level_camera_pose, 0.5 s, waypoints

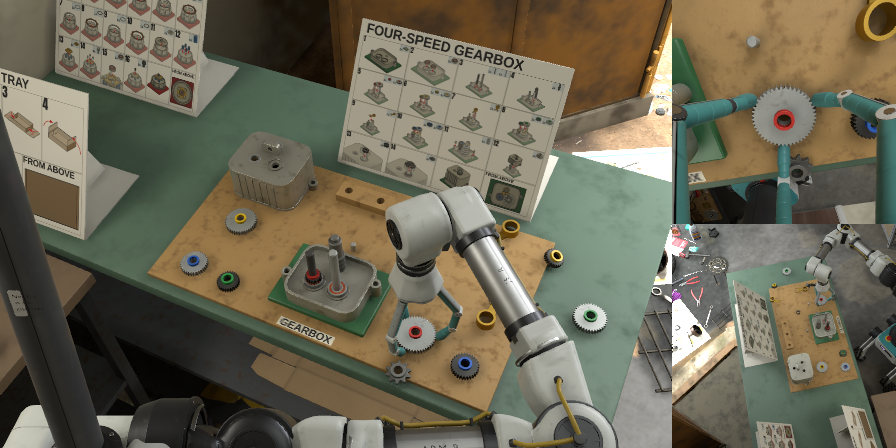R 58 1136 696, 1 100 0, 38 0 -93, 68, tips 0 -40 199, 35 20 199, -36 20 199. Base. Camera 1157, -5 77 64, 100 7 0
R515784424501600500538500407068t500500500i500500500m500500500 B500500500

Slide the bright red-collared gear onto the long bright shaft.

R515781424501600500538500407046t500523495i473484493m528484493
